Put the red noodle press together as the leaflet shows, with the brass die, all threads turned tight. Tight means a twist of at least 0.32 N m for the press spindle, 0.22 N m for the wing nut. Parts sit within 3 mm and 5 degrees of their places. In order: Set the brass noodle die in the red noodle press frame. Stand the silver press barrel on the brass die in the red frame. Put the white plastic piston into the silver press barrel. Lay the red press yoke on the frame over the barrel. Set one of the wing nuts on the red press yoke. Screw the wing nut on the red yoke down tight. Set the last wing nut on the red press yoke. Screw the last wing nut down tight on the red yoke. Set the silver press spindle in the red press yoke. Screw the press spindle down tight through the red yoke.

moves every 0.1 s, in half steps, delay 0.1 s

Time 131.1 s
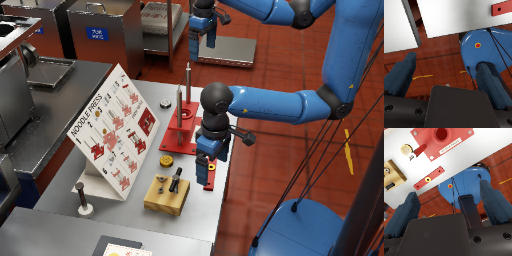C539 R511652530500600500554500584094e587618533 L516683426500600500554500584094e592640446

hold
R508508525 L491506518500504500500
R522522561500500502500 L476518550500508500500
R535532593499500504500 L461528577500512500500
R544536616 L450536595500514500475
R552534624501500502500 L448538605500516500500
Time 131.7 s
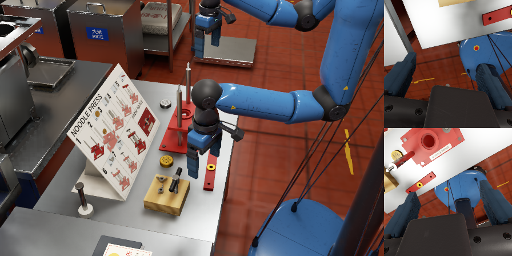C539 R518658549498600500554501584094e595624541 L509690441500600500561500579094e588640445

R556528625502500500500 L446538604502518500500
R559522621 L446540602502518500500
R561518620500500498500 L446540604501516502500
R564516618501500496500 L446538604501516502500
R563514614 L446538604502516500500
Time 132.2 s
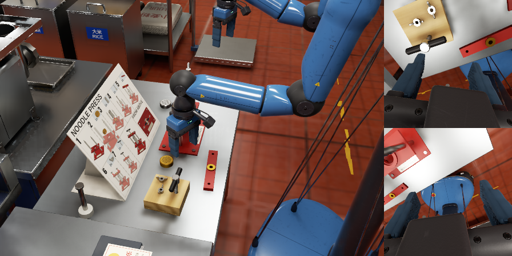C539 R533664580498600500554501584094e605628551 L495700467500600499572500570069e575639448

R554510600 L446538602502516500500
R541508576500500498500 L448536596502516500500
R524504545 L458528580502514500500
R508500516 L467520560501510502500
L479512534501506502500
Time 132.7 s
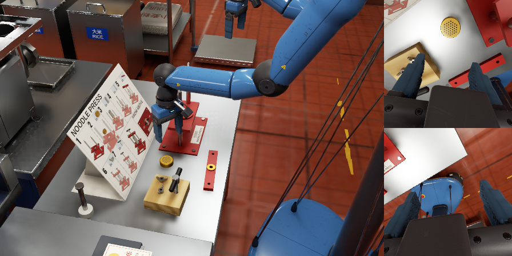C539 R545667601500600499553501584094e610629559 L483709493501600499581500559069e554632460

L493504513
hold
hold
L500498500
R500504500 L500504500
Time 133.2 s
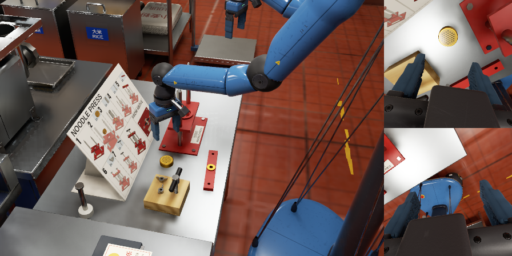C539 R545666600500600500554500584094e610629559 L481711496500600500582500557069e551630463

R500516500e500518500 L500516500e498516500
R500532500e500534500 L500532500e500534500
R500544500e500542500 L500544500e498540501
R500548500e500540498 L500550500e495538503
R500544500e500540498 L500544500e498538501
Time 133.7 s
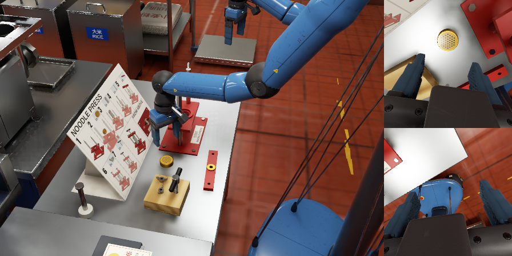C539 R545675600500600500554500584094e610635559 L481719496500600500582500557069e550635463

R500540500e500540500 L500538500e500540500
R500538498e500540500 L500536500e500540500
R500536498e500540500 L500538498e500540500
R500534500e500540500 L500536498e500540500
R500528500e498538501 L500528500e502542499
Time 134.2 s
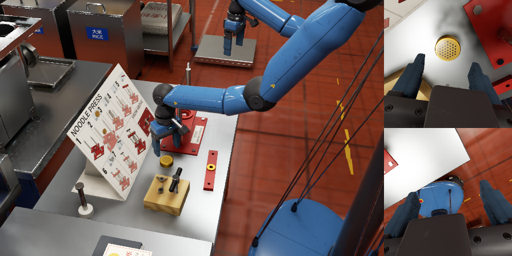C539 R545686600500600500554500584094e610646559 L481730496500600500582500557069e550646463

R502514500e498526501 L500514500e502528499
hold
hold
L502500500
hold
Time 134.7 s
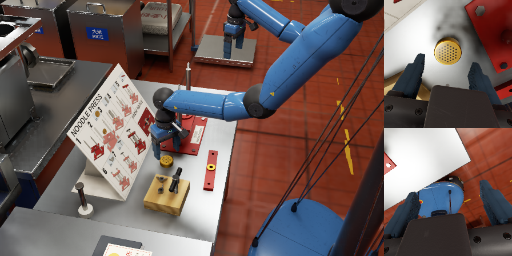C539 R545689600500600500554500584094e610652559 L481733496500600500582500557069e550652463

L500502500
L498520501
L495542505
L497548505
L498542501
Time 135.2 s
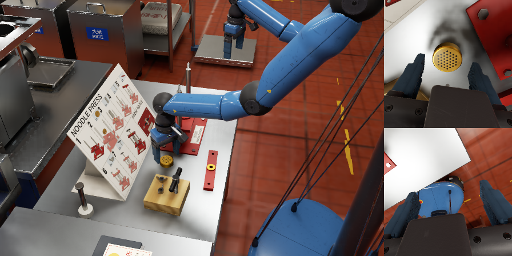C539 R545689600500600500554500584094e610652559 L480739497500600500582500557069e548651464

L500524500500500500500
L500508498
hold
L502498500500500500460
L502498500500500500460
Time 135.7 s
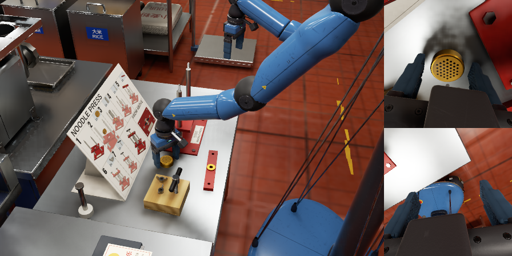C539 R545689600500600500554500584094e610652559 L480744497500600500582500557069e544648466

L500500500500500500460
hold
L500500500500500500460
L500500500500500500460
L500500498500500500490
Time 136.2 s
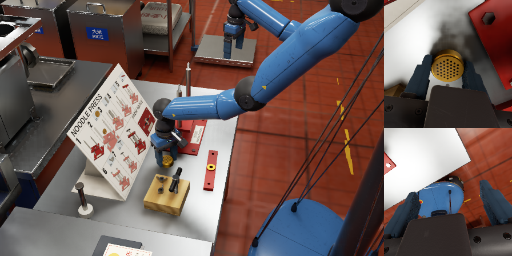C539 R545689600500600500554500584094e610652559 L480744497500600500582500557049e544648466

L500500498500500500490
L500500500500500500490
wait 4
L497462505500494500500
L491420512500488500500
L478394530500478500500
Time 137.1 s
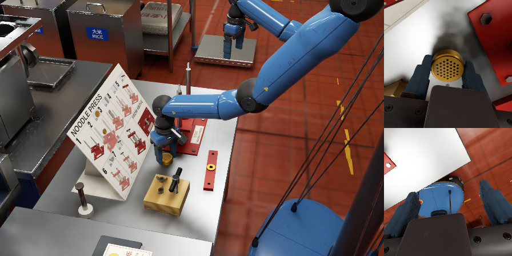C539 R545689600500600500554500584094e610652559 L479738497500600500580500560048e546649465

L470380546500468498500
L468378562501466496500
L478388575499466496500
L500402586499464498500
R500500500 L522422594498464500500
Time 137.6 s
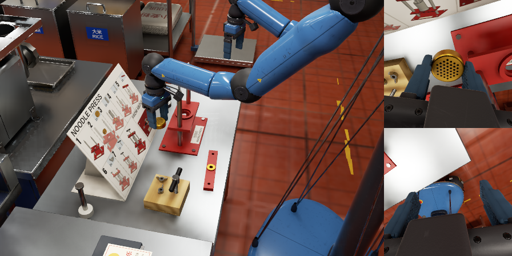C539 R545689600500600500554500584094e610652559 L473708513502600500559499581048e542645471

L538472600498466500500
L544518597498466501500
L555548579500468502500
L563556554501470502500
L565546522501478502500
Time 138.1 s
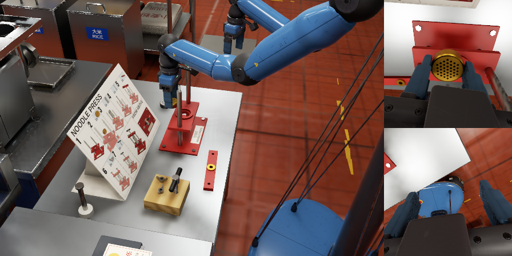C539 R545689600500600500554500584094e610652559 L486709538502600498530501596048e543639485

L558526498503486503500
L537510492503492503500
hold
hold
L498500500
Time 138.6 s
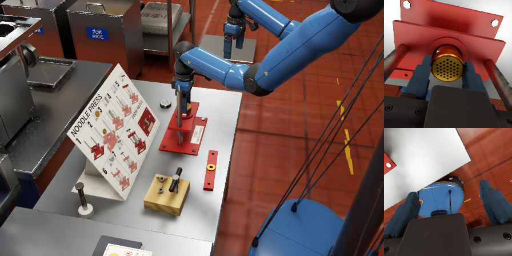C539 R545689600500600500554500584094e610652559 L496714538500600500520500598048e552646482

hold
hold
L500510498
L500522498
L500522498
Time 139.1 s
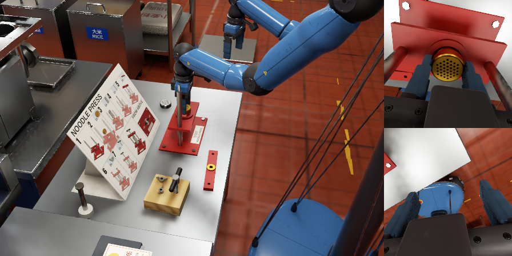C539 R545689600500600500554500584094e610652559 L496717538500600500520500598048e551646482

L500518500
L500510500
hold
hold
hold
L500502500500500498520
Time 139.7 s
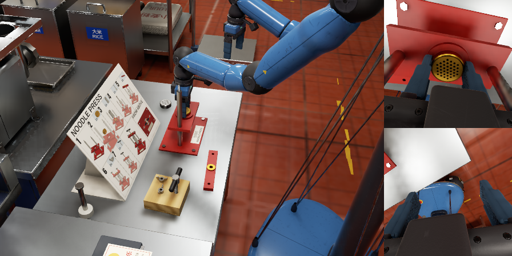C539 R545689600500600500554500584094e610652559 L495719538500600500520500598048e551645482

L500500500
L500500500500500500500
hold
hold
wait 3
R522508526 L527492492500498502500
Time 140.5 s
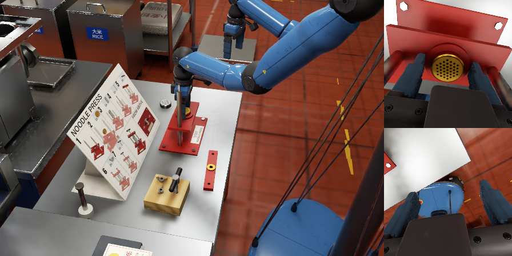C539 R545689600500600500554500584094e610652559 L495719538500600500520500598068e551645482

R547518553 L552484482499496504500
R565526571 L567480461497494503500
R575530582500500500480 L569478435497492503500
R578532587 L557478403500492502500
R574530586 L542480378500494498500
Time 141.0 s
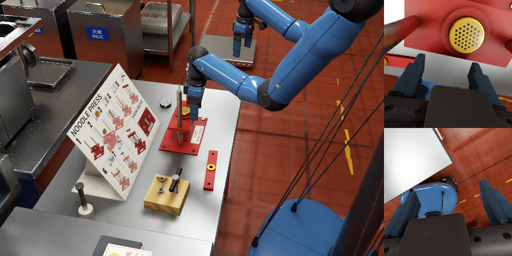C539 R560695618500600499554501584094e618653565 L510714527497600499515501599068e568657466

R574530586 L530482367501496496500
R576530586 L521482363499496496500
R575530588 L517480362499494498500
R575530588502500499500 L517480364499494498500
R572530583 L517482364499494498500
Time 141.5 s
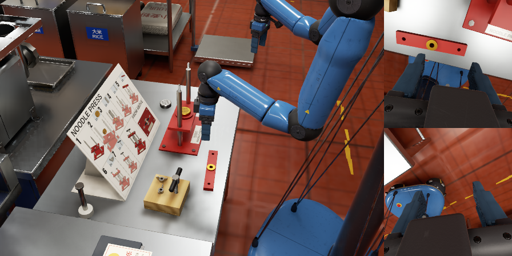C539 R581704642500600499553501584074e623650575 L516708490499600501510500599068e585662447

R568528576 L517482364
R553520560 L514482367498496500500
R535512543 L514484374498494500500
R517506523 L510486398
L508490426498498500500
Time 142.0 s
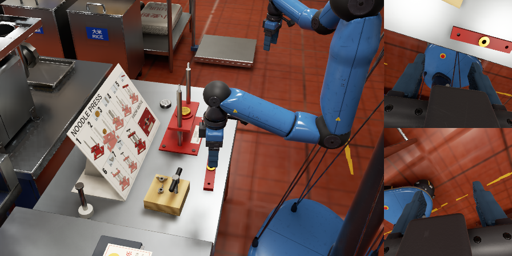C539 R596710658500600500553500584074e626646584 L520704458500600501506499600068e597662443

L504494460
hold
L500500498
hold
hold
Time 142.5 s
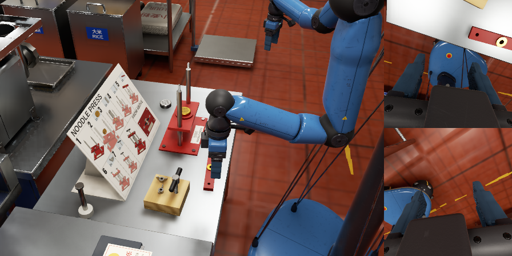C539 R596710658500600500554500584074e626646584 L521702448500600500505500600068e598662444

L500500498 B502499506
B506498515
R500500502 B510496526
B513495536
B517494546
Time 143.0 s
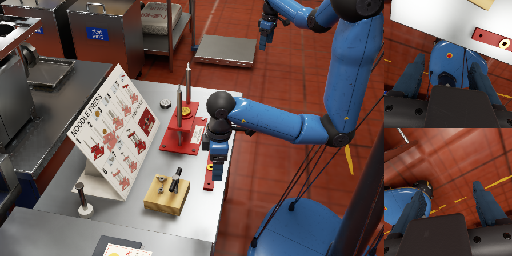C539 R587710658500600500550500587074e620646586 L521702445500600500500500600068e599662445

B520493554
B523491561
B525491567
B526491572
B527490576
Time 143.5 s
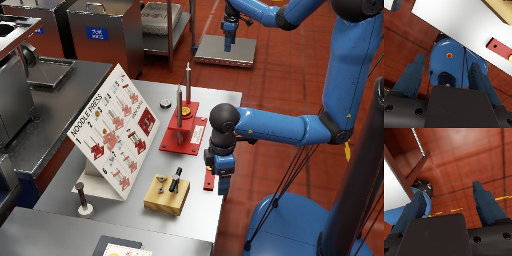C539 R541710654500600500530500595074e589645590 L523702431500600500479500598068e599662447

B529490577
B529490577
B528490575
B527491573
B525492568
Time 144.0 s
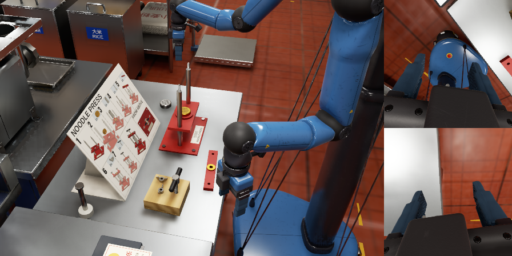C539 R478711628500600500498500600074e540645582 L532702411500600500449500586068e598662451

B523492563
B520492555
B517493547
B514494538
R502498500 B510496528
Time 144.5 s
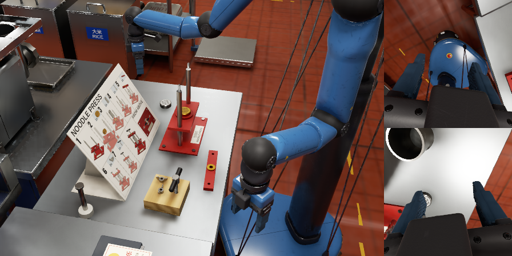C539 R444711602500600500478500597074e518645572 L540703400500600500433500574068e598662453

B506498517
B502499507
hold
hold
hold
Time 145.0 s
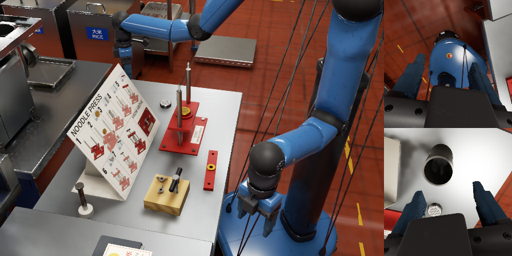C539 R435710593500600500472500596074e510645567 L543703398500600500428500570068e597662454

hold
hold
hold
hold
hold
